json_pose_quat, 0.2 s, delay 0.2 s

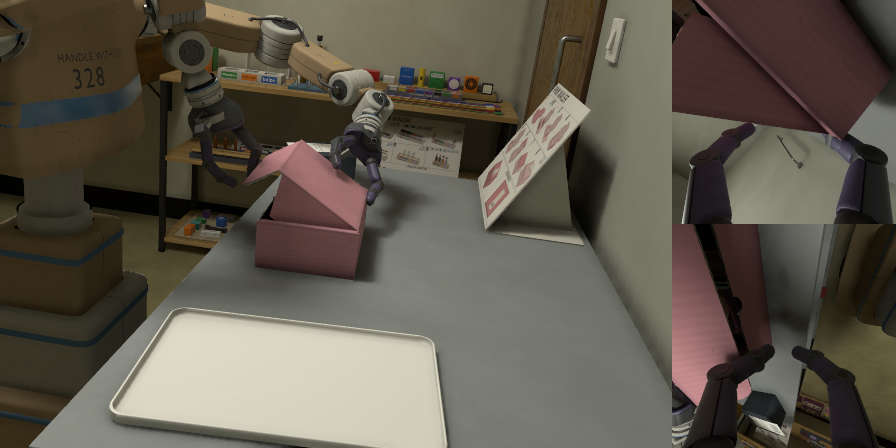R 329 39 873, 35 25 -90, -94 3 -35, 19, tips 0 -19 147, 0 17 146. L 522 82 884, -1 -93 -36, 68 26 -69, 74, tips 0 48 146, 0 -42 146. Base. Camera 641 -1088 1212, -11 94 -33, 98 15 10
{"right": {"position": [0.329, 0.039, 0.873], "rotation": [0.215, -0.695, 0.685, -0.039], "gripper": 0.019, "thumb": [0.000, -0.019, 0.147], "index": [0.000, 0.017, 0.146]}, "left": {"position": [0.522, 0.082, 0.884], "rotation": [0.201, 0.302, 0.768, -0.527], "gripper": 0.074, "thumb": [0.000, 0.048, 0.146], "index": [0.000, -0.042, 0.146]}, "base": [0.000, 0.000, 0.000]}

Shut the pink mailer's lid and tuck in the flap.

{"right": {"position": [0.363, 0.038, 0.871], "rotation": [0.220, -0.697, 0.681, -0.042], "gripper": 0.029, "thumb": [0.000, -0.028, 0.148]}, "left": {"position": [0.516, 0.079, 0.882], "rotation": [0.190, 0.296, 0.770, -0.533], "gripper": 0.051, "thumb": [0.000, 0.032, 0.145], "index": [0.000, -0.043, 0.146]}}
